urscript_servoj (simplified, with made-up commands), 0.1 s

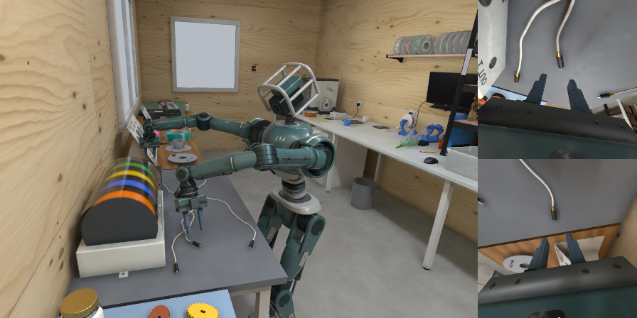R joints 104 48 -124 36 -85 83 -92, 534 -618 126, -7 -33 -94, 98 -21 0, 33. L joints 102 11 -121 64 -80 88 -41, 565 160 74, -1 38 -93, -100 -1 1, 41. Torso joints 442. Base. Camera 916 1055 664, -48 -82 -31, -87 50 3
right: servoj([1.8179, 0.8389, -2.1673, 0.6256, -1.4810, 1.4491, -1.6073])
right: rq_move(179)
left: servoj([1.7845, 0.1907, -2.1092, 1.1093, -1.4031, 1.5322, -0.7220])
left: rq_move(161)
set_torso([0.442])
set_base([0.000, 0.000, 0.0000])

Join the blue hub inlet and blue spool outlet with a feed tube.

right: servoj([1.6437, 0.7177, -2.1369, 0.3500, -1.4278, 1.4236, -1.6069])
left: servoj([1.7812, 0.1903, -2.1099, 1.1073, -1.4040, 1.5299, -0.7227])
